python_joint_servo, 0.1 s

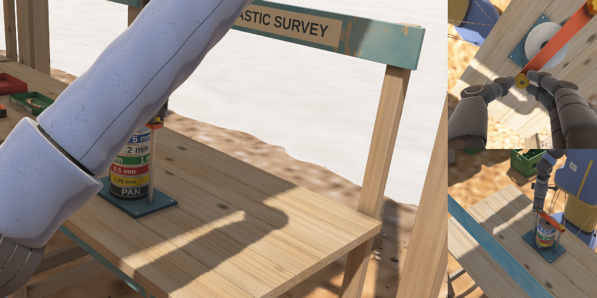R joints 136 14 -109 103 -73 42 144, 657 59 261, -1 0 -100, 83 56 -1, 21, tips 0 -26 177, 15 17 178, -15 18 179. Torso joints 467. Base. Camera -196 -837 652, 74 57 -36, 64 -76 9
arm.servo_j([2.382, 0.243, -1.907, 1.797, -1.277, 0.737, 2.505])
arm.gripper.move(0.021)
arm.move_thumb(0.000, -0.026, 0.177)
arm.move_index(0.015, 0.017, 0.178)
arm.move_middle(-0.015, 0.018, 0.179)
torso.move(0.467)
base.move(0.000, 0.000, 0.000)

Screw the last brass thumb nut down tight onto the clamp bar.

arm.servo_j([2.408, 0.241, -1.936, 1.805, -1.240, 0.746, 2.492])
arm.gripper.move(0.006)
arm.move_thumb(0.000, -0.022, 0.176)
arm.move_index(0.015, 0.014, 0.177)
arm.move_middle(-0.015, 0.013, 0.178)
